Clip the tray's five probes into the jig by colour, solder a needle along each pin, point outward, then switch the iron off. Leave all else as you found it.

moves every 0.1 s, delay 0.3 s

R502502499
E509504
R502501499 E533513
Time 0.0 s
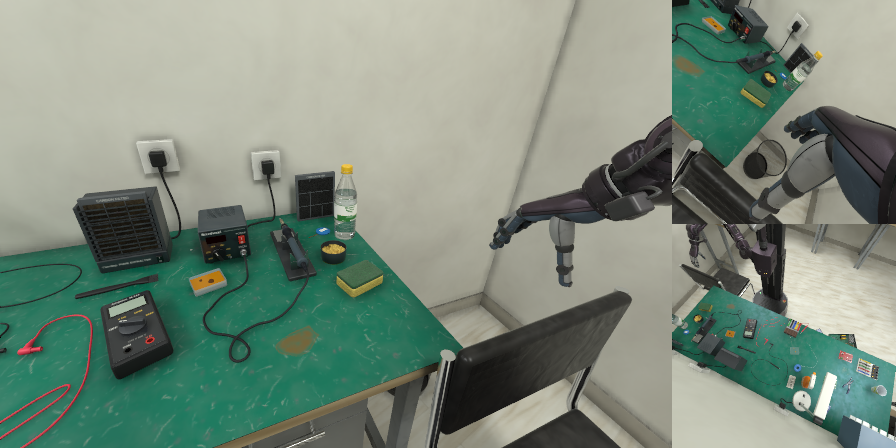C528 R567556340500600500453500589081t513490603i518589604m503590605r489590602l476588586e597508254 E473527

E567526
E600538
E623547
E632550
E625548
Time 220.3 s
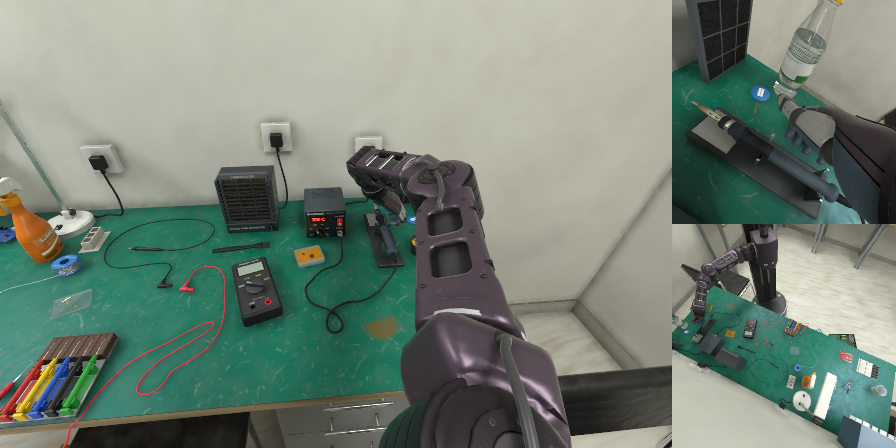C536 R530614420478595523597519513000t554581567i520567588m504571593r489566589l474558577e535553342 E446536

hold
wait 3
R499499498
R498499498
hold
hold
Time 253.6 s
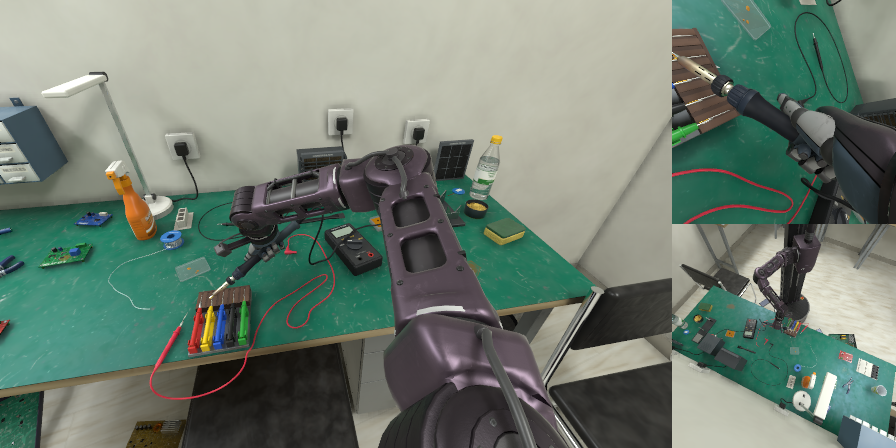C536 R463617375534593486457528586000t554581566i518530554m505530548r490530542l476536555e521547343 E446536

R500510499
R500506499
hold
hold
Rm500502499
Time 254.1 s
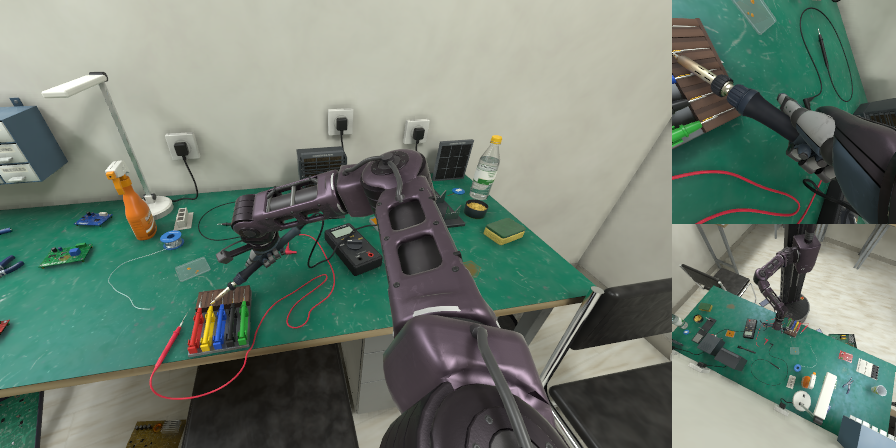C536 R463621375534593486458528586000t554581566i518529553m505530548r490530542l476536555e520548344 E446536

R499500498
hold
hold
hold
hold
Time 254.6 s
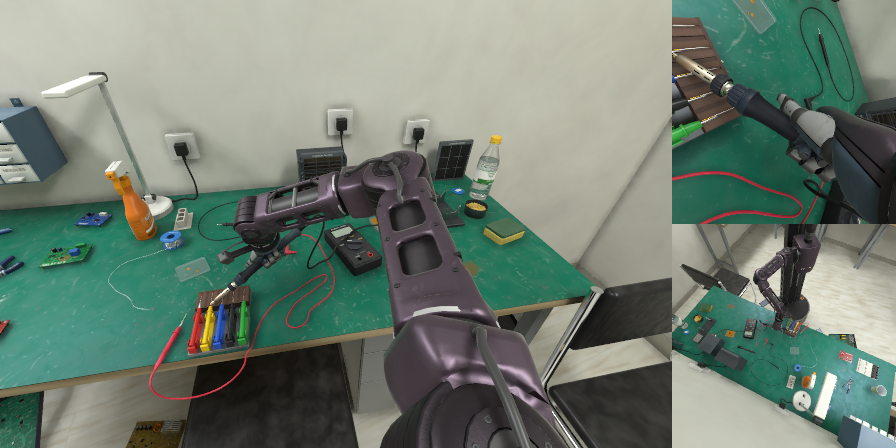C536 R463622375533593486457528586000t554581566i518529553m505530548r490530542l476536555e520549344 E446536

hold
hold
hold
hold
hold
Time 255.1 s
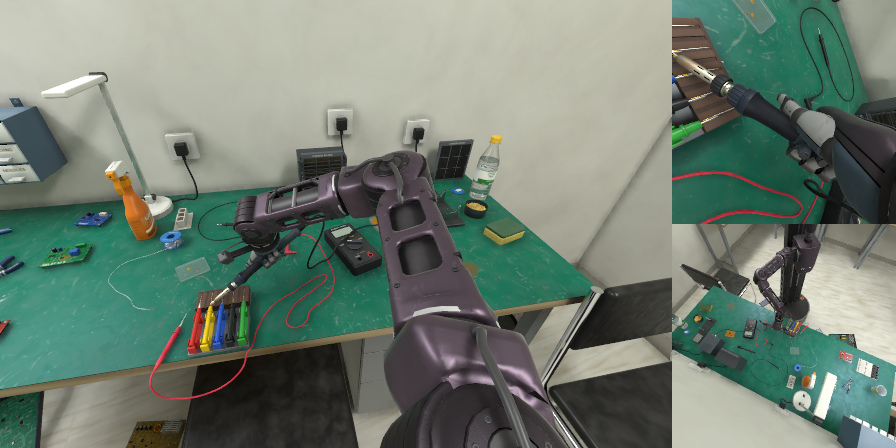C536 R463622375533593486457528586000t554581566i518529553m505530548r490530542l476536555e520549344 E446536

hold
hold
hold
hold
hold
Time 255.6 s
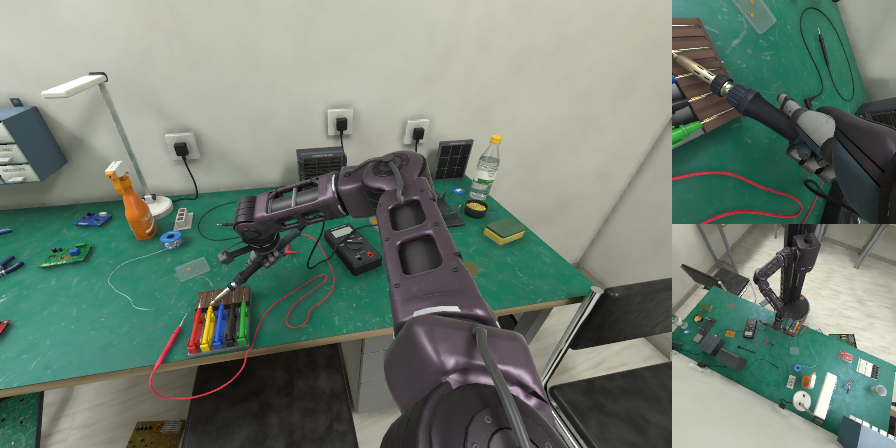C536 R463622375533593486457528586000t554581566i518529553m505530548r490530542l476536555e520549344 E446536

hold
hold
hold
hold
hold
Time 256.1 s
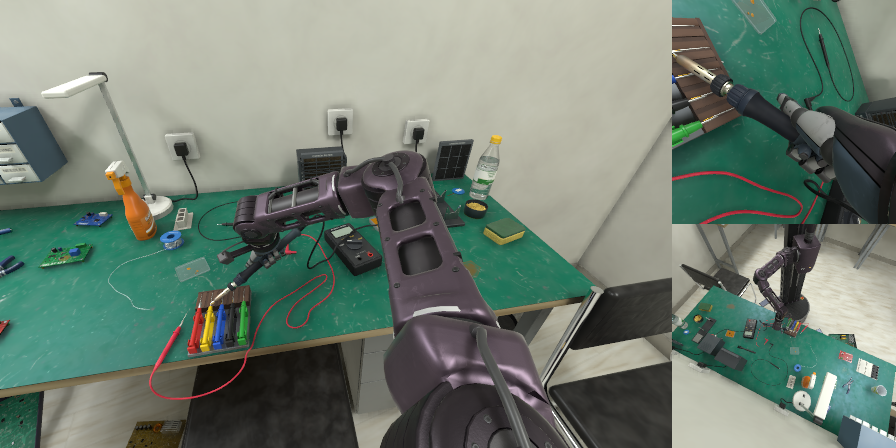C536 R463622375533593486457528586000t554581566i518529553m505530548r490530542l476536555e520549344 E446536

hold
hold
hold
hold
hold
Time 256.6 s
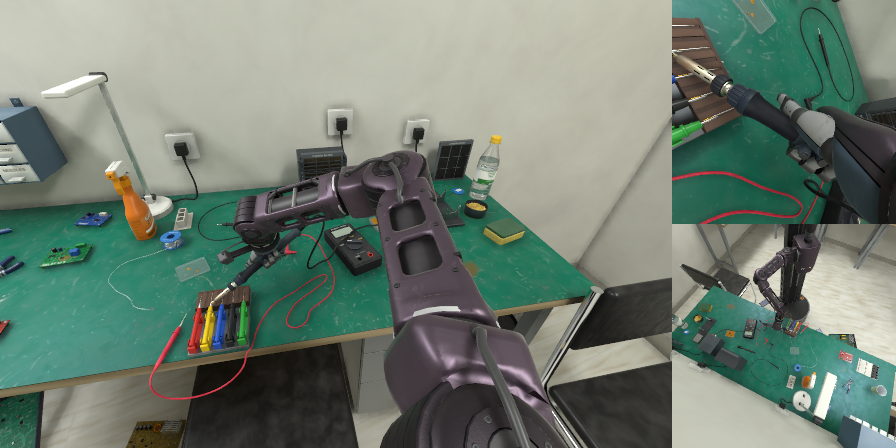C536 R463622375533593486457528586000t554581566i518529553m505530548r490530542l476536555e520549344 E446536

hold
hold
hold
hold
R498492499
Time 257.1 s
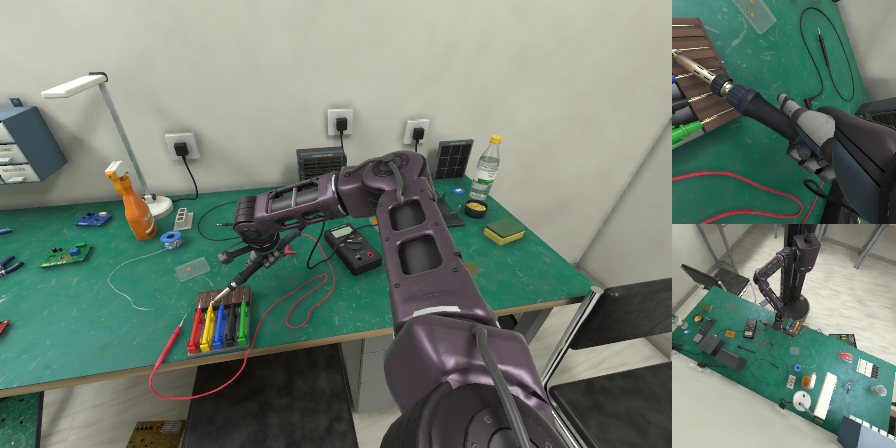C536 R463622375533593486457528586000t554581566i518529553m505530548r490530542l476536555e520549344 E446536

R496484499
R485483499
R473488498e473493499
R460494499e460495497
R451497499e452500494
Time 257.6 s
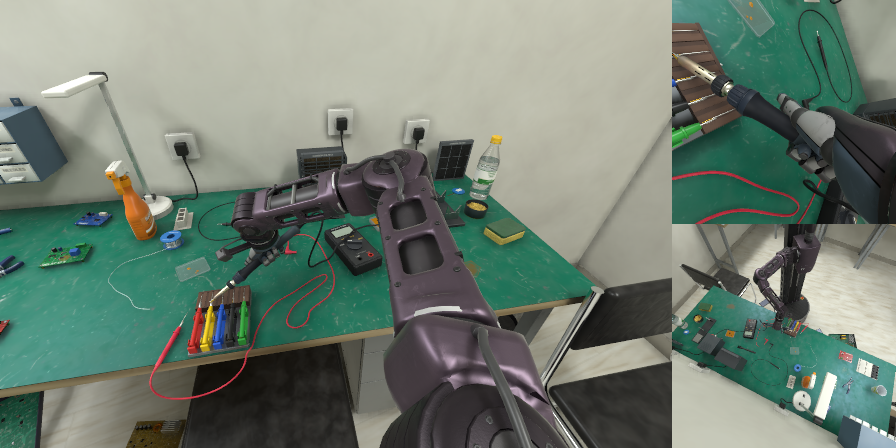C536 R462618375534593486457528586000t554581566i518529554m505530548r490530542l476536555e519547343 E446536

R447499499e447504490
R448500499
R455503499
R464509498
R476517499
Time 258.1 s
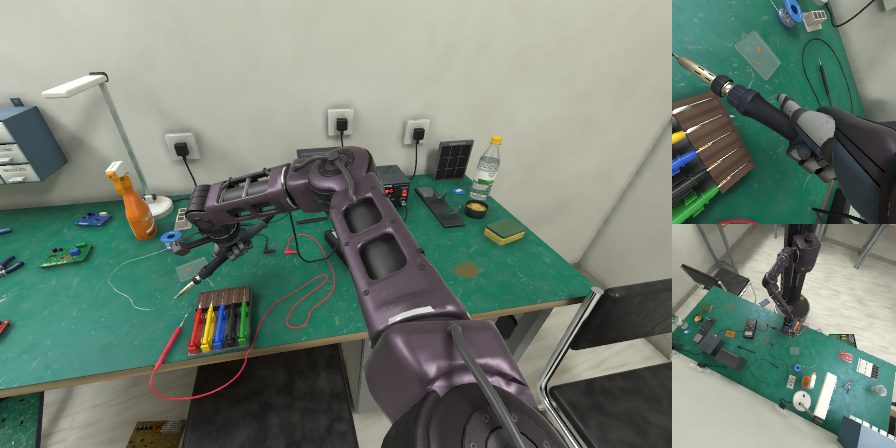C536 R440616375534593486458529586000t554581566i518529554m505530548r490530542l476536555e494548339 E446536

R484523499
R492521499
R497516499
R500508502
R500502504
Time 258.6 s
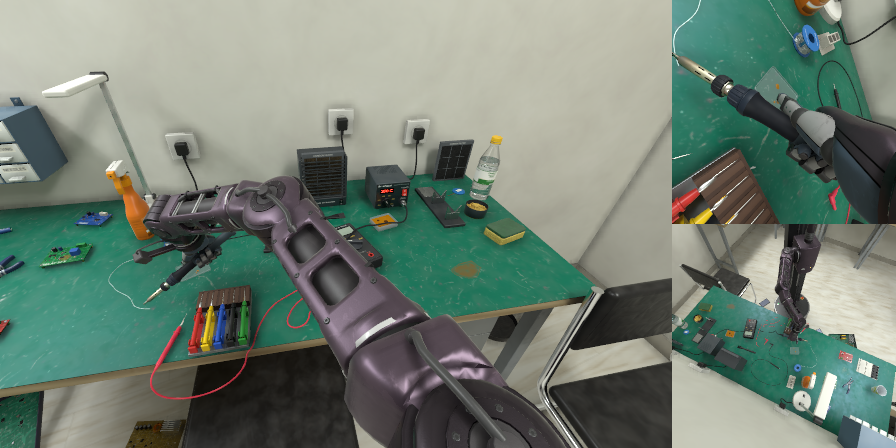C536 R426623375534593486458529586000t554581566i518529554m505530548r490530542l476536555e481555334 E446536

R501499505
R501499504
R501499504
R500499502
R500499501
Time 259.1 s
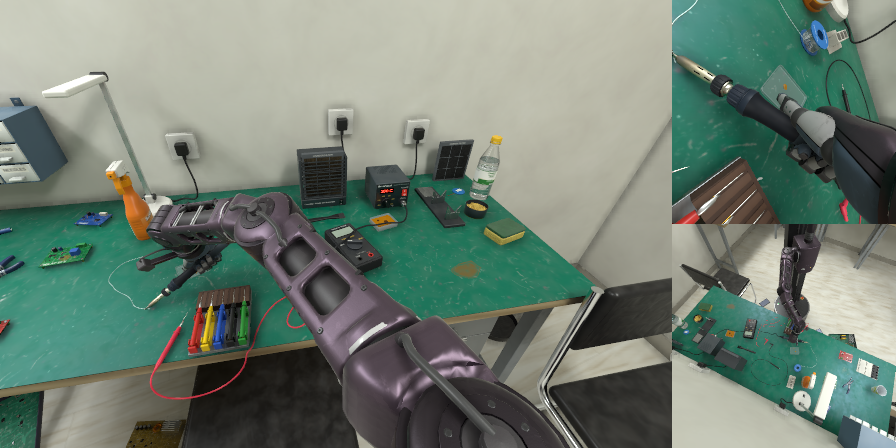C536 R425627376534593486457529586000t555581566i518529554m505530548r490530542l476536555e478559333 E446536

hold
R500499500
R500498500
R500489499
R501479499
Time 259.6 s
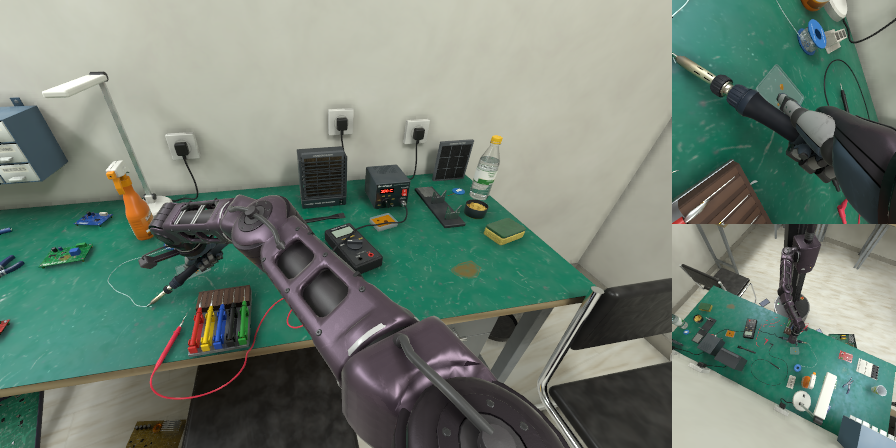C536 R425627378534593486457529586000t555581566i518529554m505530548r490530542l476536555e477560332 E446536

R507473498
R514473497
R529481497e536475516
R543491496
R553497495
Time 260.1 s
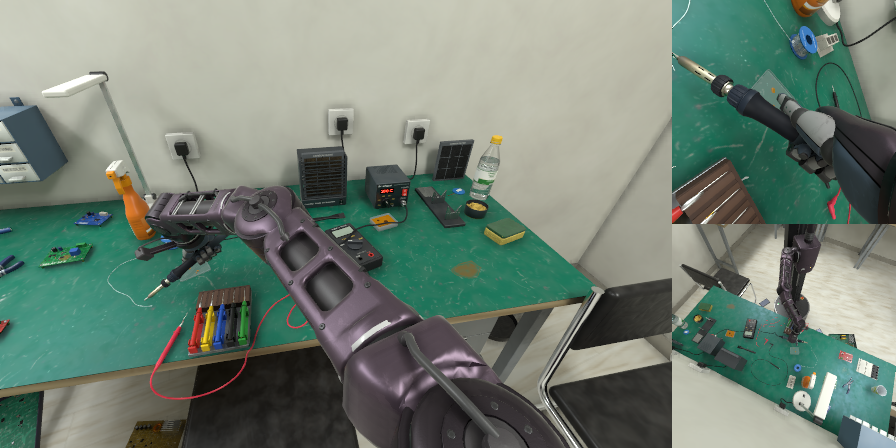C536 R427619378534593486457528586000t554581566i518529554m505530548r490530542l476536555e483554335 E446536

R554498495
R553499495
R550500495
R538501496
R524502497
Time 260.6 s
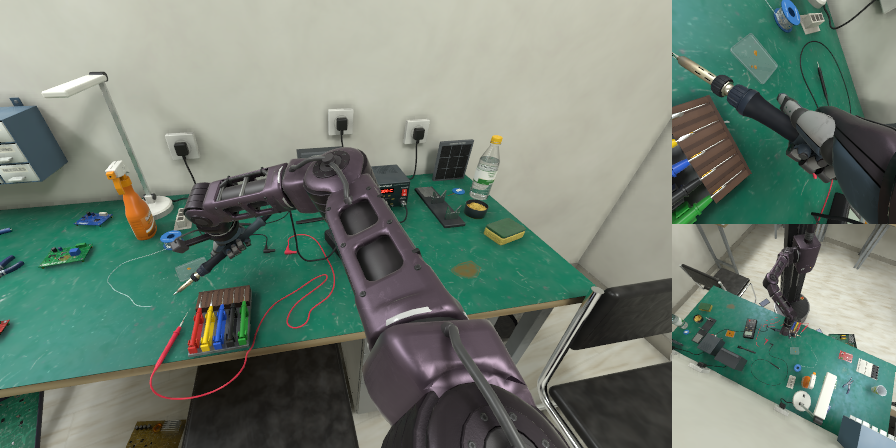C536 R449616376534593487457528586000t554581566i518529554m505530548r490530542l476536555e509546343 E446536

R511502498
hold
hold
hold
hold
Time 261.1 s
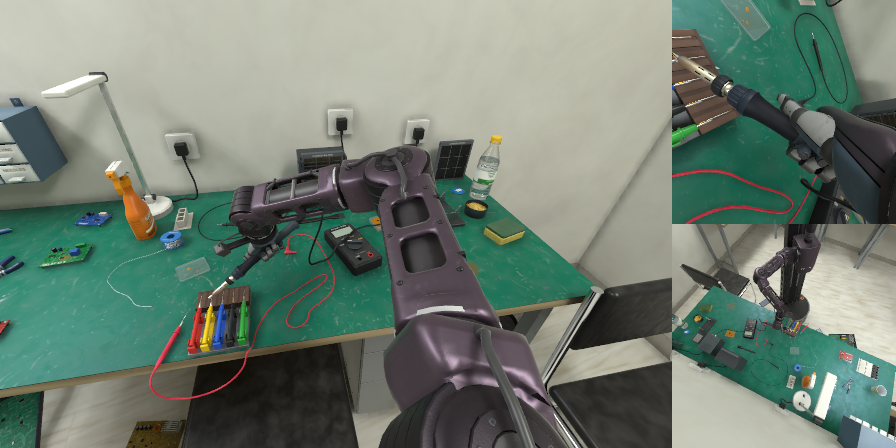C536 R463617375534593486457528586000t554581566i518529554m505530548r490530542l476536555e521547343 E446536

R499504498
R499510497e497500500
R499512497
R500510498
hold
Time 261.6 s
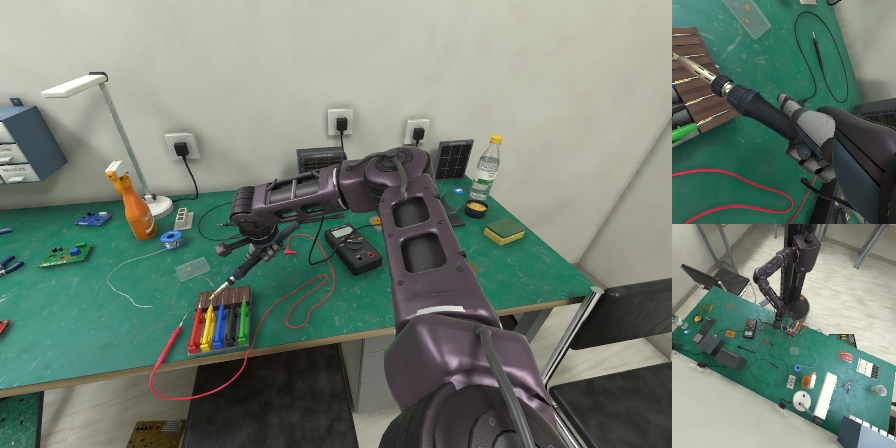C536 R463618375534593486457528586000t554581566i518529554m505530548r490530542l476536555e520547344 E446536

R501502499
hold
hold
hold
hold
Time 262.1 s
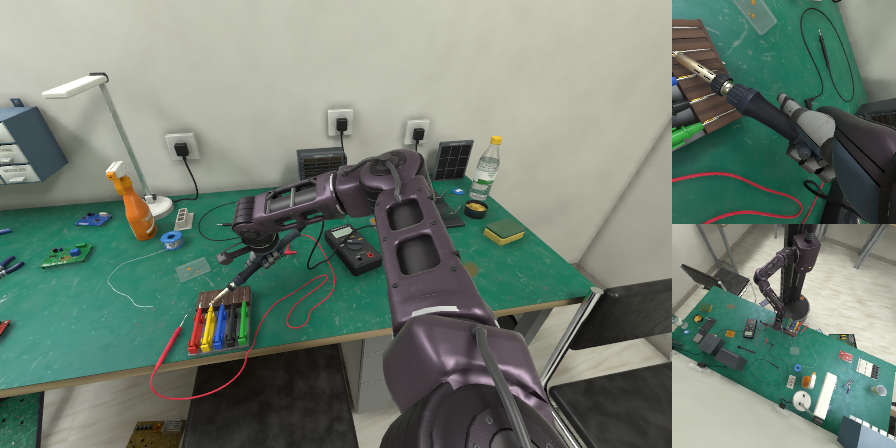C536 R463622375533593486457528586000t555581566i518529553m505530548r490530542l476536555e519548344 E446536

hold
hold
hold
hold
hold
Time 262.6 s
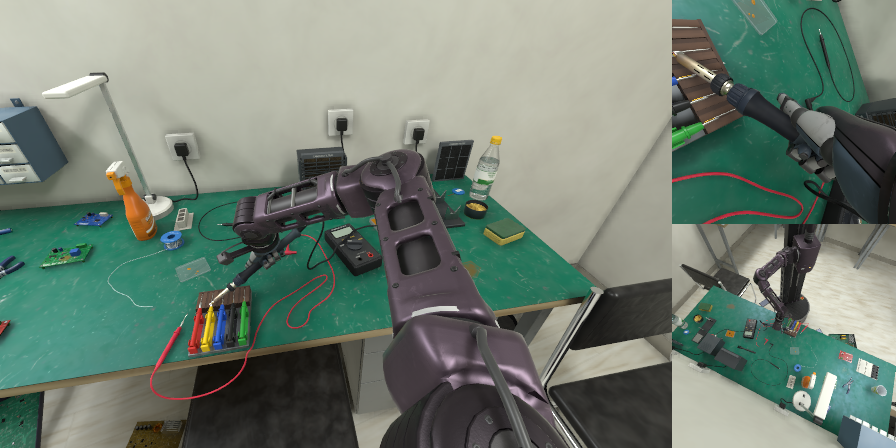C536 R463622375533593486457528586000t555581566i518529553m505530548r490530542l476536555e520548344 E446536

hold
hold
hold
hold
hold
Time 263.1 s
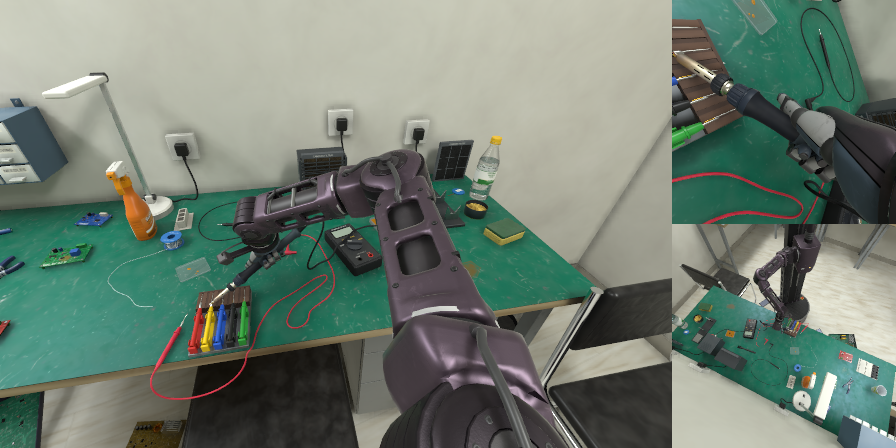C536 R463622375533593486457528586000t555581566i518529553m505530548r490530542l476536555e520548344 E446536

hold
hold
hold
hold
hold
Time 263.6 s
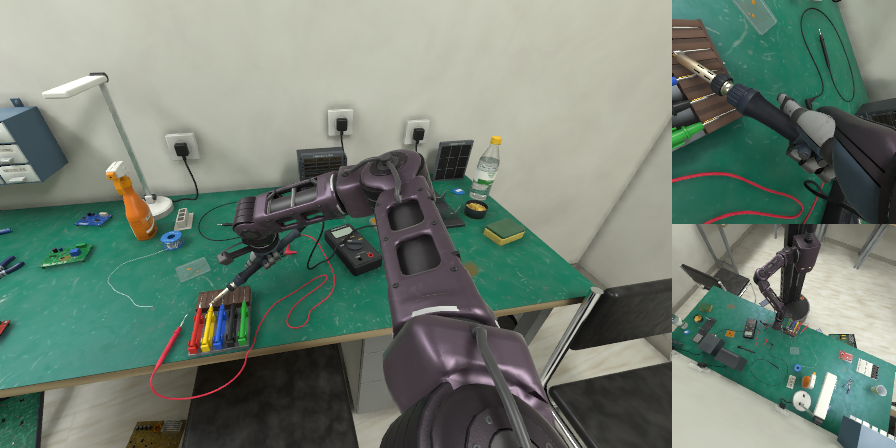C536 R463622375533593486457528586000t555581566i518529553m505530548r490530542l476536555e520548344 E446536

hold
R500491499
R497483500
R486483501
R473488502
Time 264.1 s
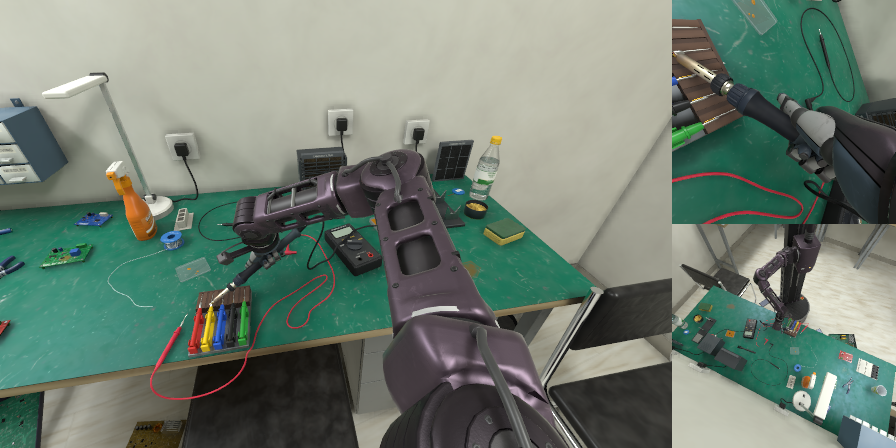C536 R463622375533593486457528586000t555581566i518529553m505530548r490530542l476536555e520548344 E446536

R459494503
R451497504
R447499505
R448500505e443508485
R454504504
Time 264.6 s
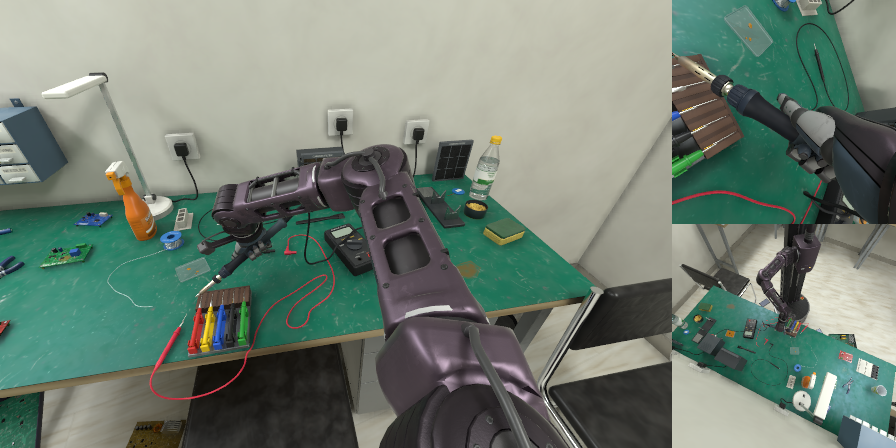C536 R454616376534593486458529586000t554581566i518529554m505530548r490530542l476536555e510547343 E446536

R463508503
R475517502
R485523501
R493522500
R497516500
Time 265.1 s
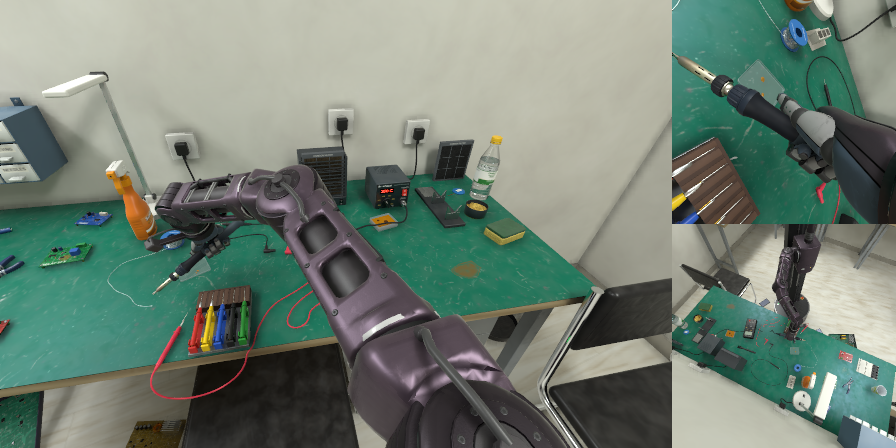C536 R429619379534593485458529586000t554581566i518529554m505530548r490530542l476536555e481555334 E446536

R499508497
R500502494
R501499493
R501499493
R501499494
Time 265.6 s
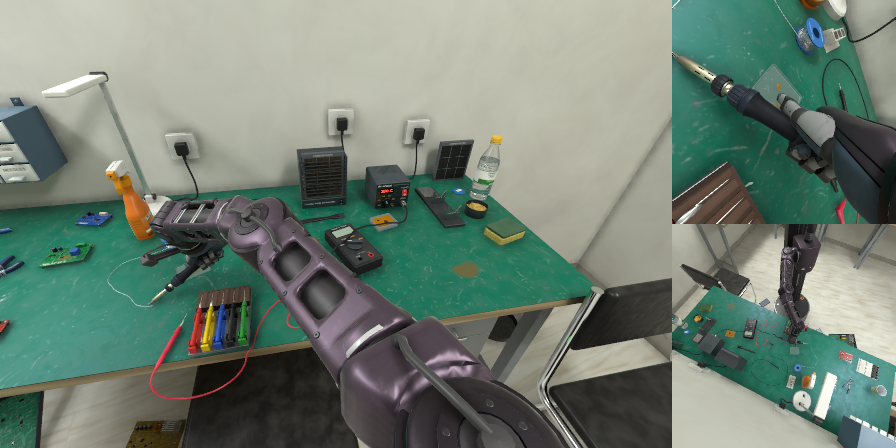C536 R425627378534593486458529586000t554581566i518529554m505530548r490530542l476536555e477560332 E446536

R500499495
hold
hold
hold
R501498498
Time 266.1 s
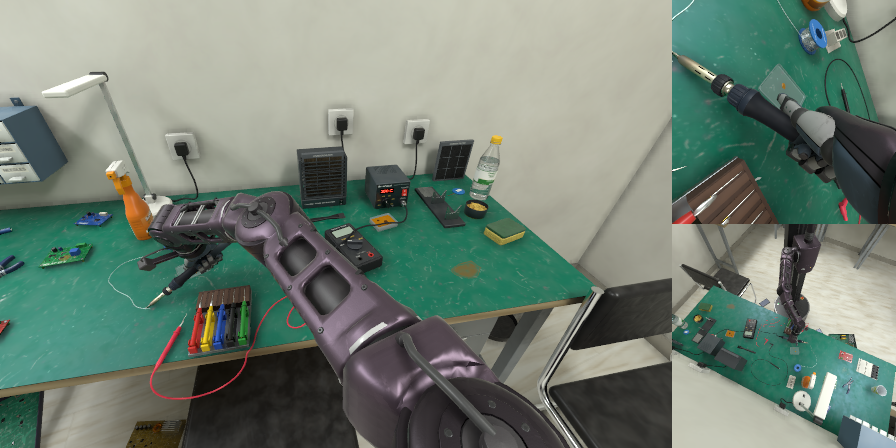C536 R425627376534593486458528586000t554581566i518529554m505530548r490530542l476536555e479559333 E446536

R501490498
R501481498
R504474499
R510474499
R524481499e527479513
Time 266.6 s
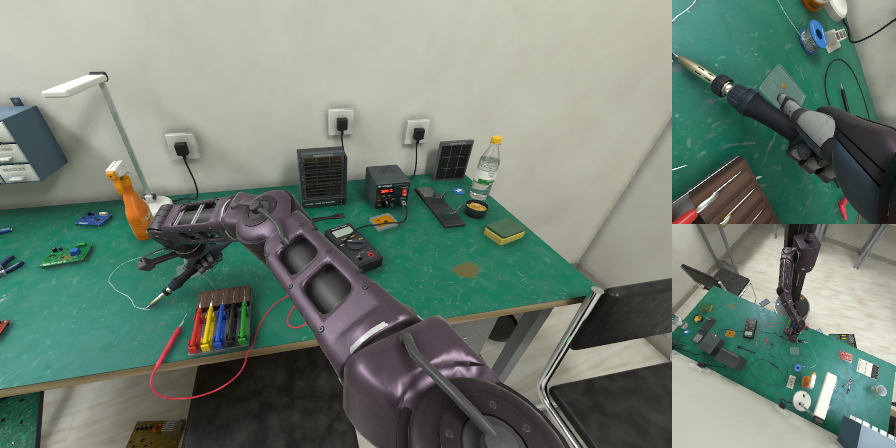C536 R426626376534593486458528586000t554581566i518529554m505530548r490530542l476536555e479558333 E446536

R537489499
R546495499
R548498499
R549499499
R549499499
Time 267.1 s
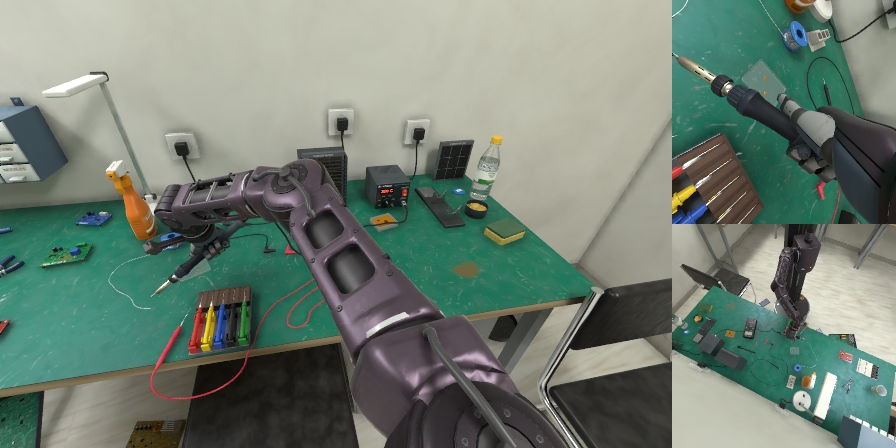C536 R437616376534593487457528586000t554581566i518529554m505530548r490530542l476536555e496547340 E446536

R548499499
R544499499e542499501
R534501499
R521502499
R509502499
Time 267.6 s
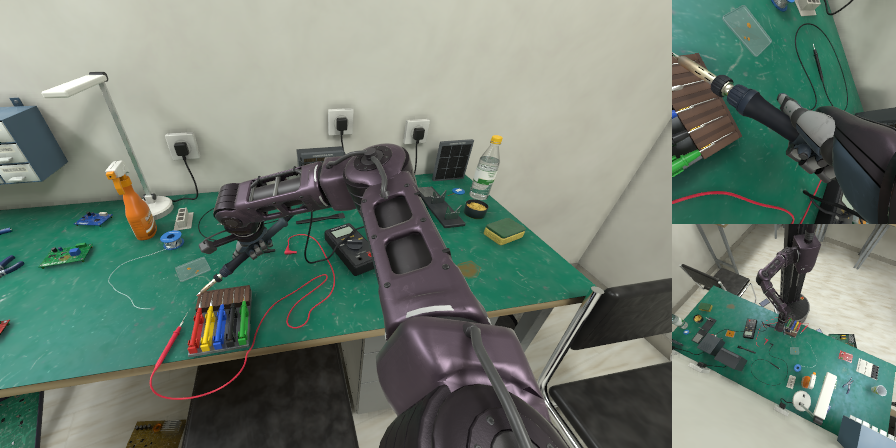C536 R461616376534593486457528586000t554581566i518529554m505530548r490530542l476536555e520546343 E446536

hold
hold
hold
hold
hold
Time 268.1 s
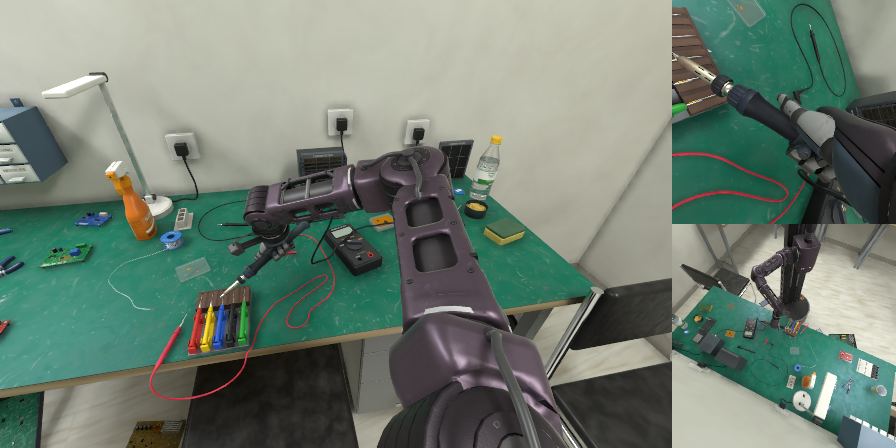C536 R469617376534593486457528586000t554581566i518529554m505530548r490530542l476536555e526547343 E446536

hold
R500499500
hold
hold
hold
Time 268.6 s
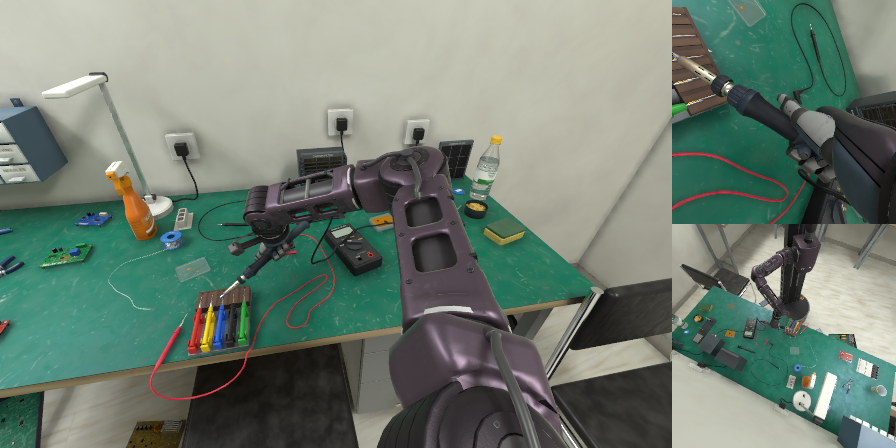C536 R469617376534593486457528586000t554581566i518529554m505530548r490530542l476536555e525547343 E446536

R500504498
R500509497
R500511497
R500510498
R500506499
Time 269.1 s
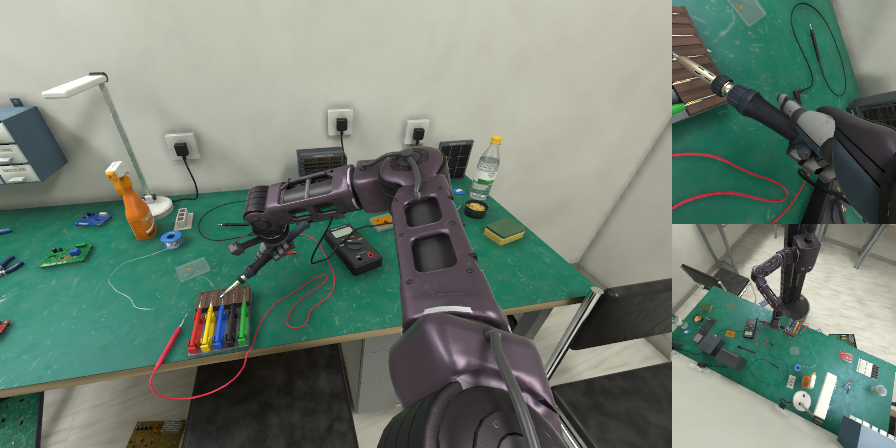C536 R469618376534593486458528586000t554581566i518529554m505530548r490530542l476536555e525547343 E446536

hold
hold
hold
hold
hold
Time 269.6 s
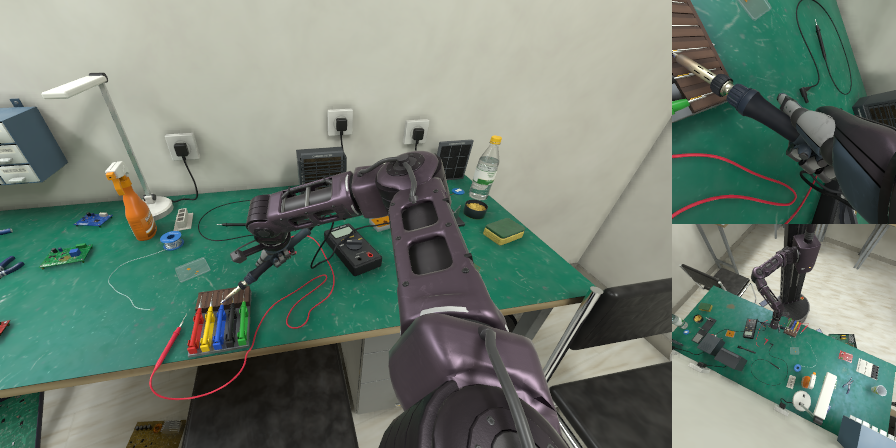C536 R469622376533593486457528586000t554581566i518529553m505530548r490530542l476536555e525549343 E446536

hold
hold
hold
hold
hold
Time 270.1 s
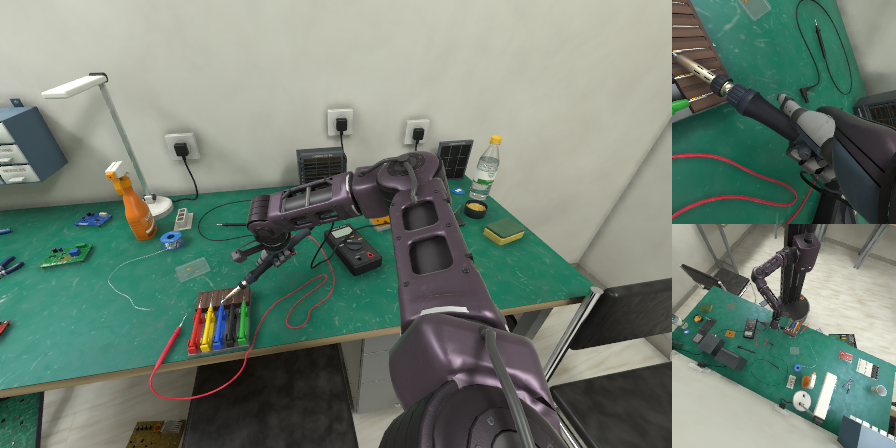C536 R469622376533593486457528586000t554581566i518529553m505530548r490530542l476536555e525549343 E446536

hold
hold
hold
hold
hold
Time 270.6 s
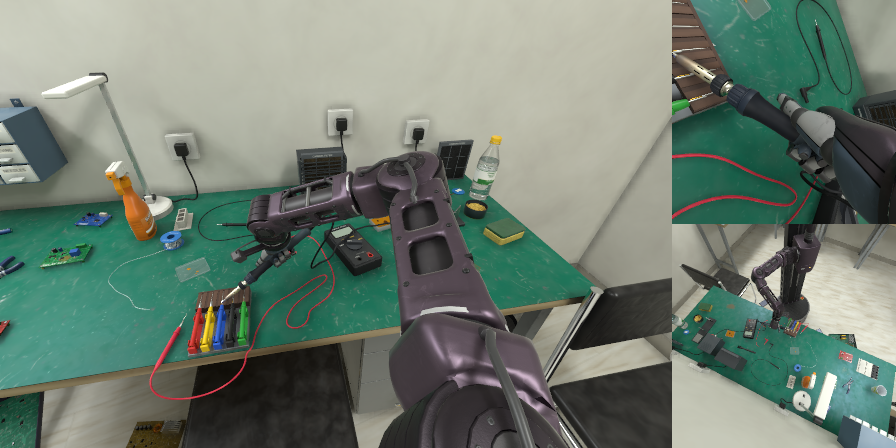C536 R469622376533593486457528586000t554581566i518529553m505530548r490530542l476536555e525549343 E446536

hold
hold
hold
hold
hold
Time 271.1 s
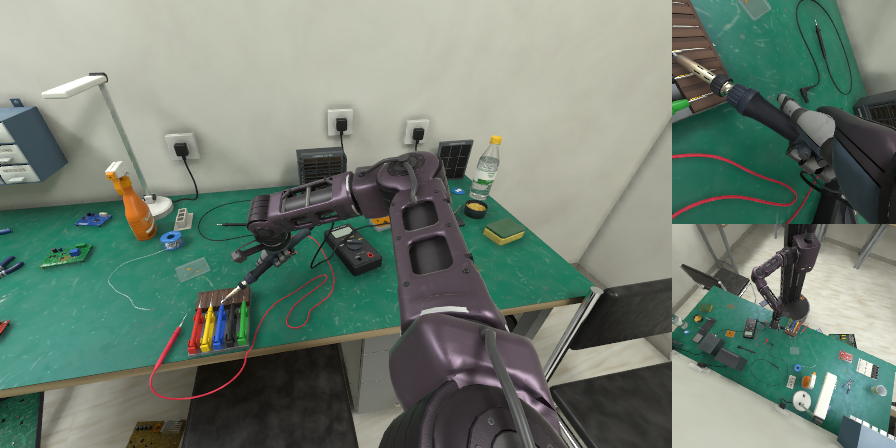C536 R469622376533593486457528586000t554581566i518529553m505530548r490530542l476536555e525549343 E446536

hold
hold
hold
hold
hold
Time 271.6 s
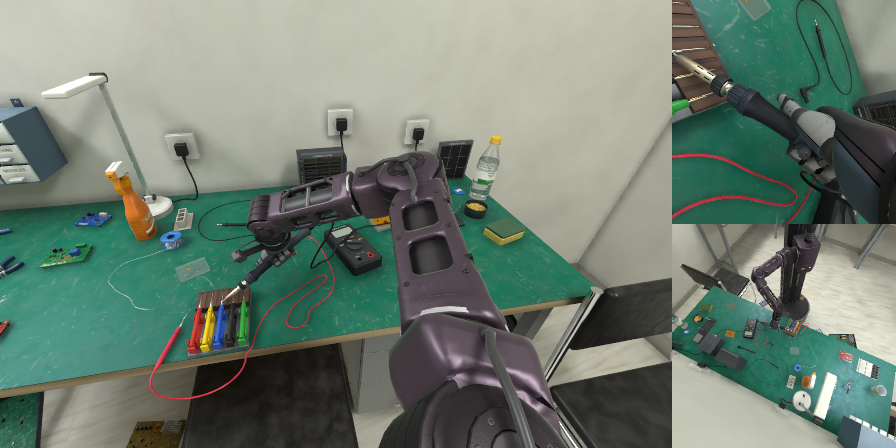C536 R469622376533593486457528586000t554581566i518529553m505530548r490530542l476536555e525549343 E446536

hold
hold
hold
hold
hold
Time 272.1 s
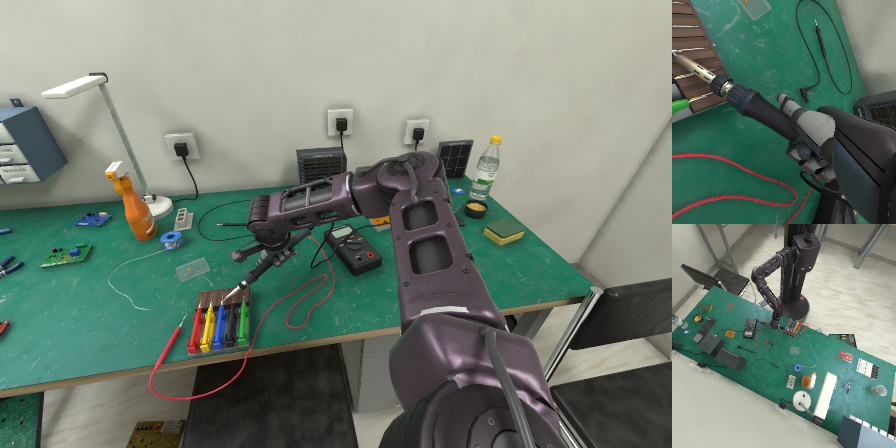C536 R469622376533593486457528586000t554581566i518529553m505530548r490530542l476536555e525549343 E446536

hold
hold
R499492499
R497484499
R488483499
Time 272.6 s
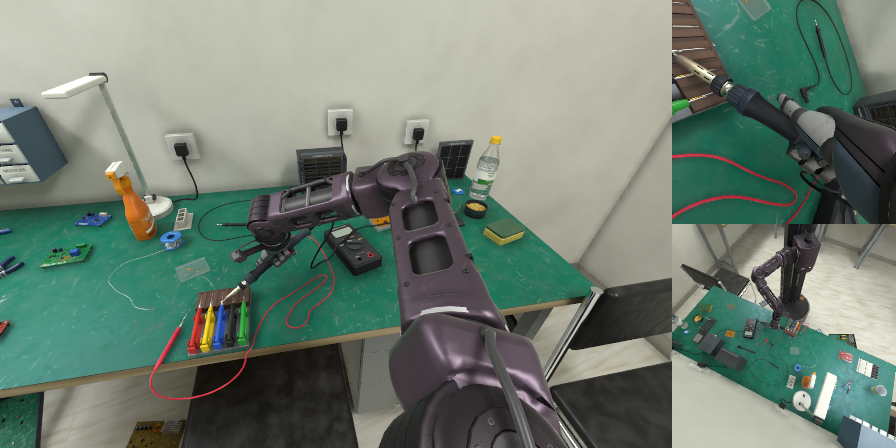C536 R469622376533593486457528586000t554581566i518529553m505530548r490530542l476536555e525549343 E446536

R477487498
R464494498
R455498498
R451499498
R451499498
